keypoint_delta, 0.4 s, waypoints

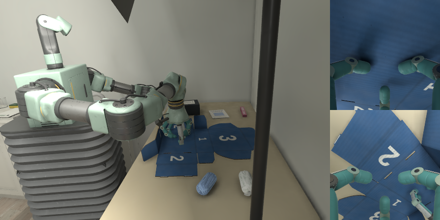R 24 389 768, 1 99 14, -14 -13 98, 46, tips 0 -31 133, 27 16 132, -27 15 132. L 43 487 966, 0 98 -22, 76 14 64, 48, tips 0 32 131, 28 -18 133, -26 -16 132. Base. Camera 1273, -3 32 95, 100 9 0

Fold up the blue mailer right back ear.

R598542465487502532551489513t500500500i500500500m500500500 L502527503506504504480494485t500518510i508502505m499500500 B500500500
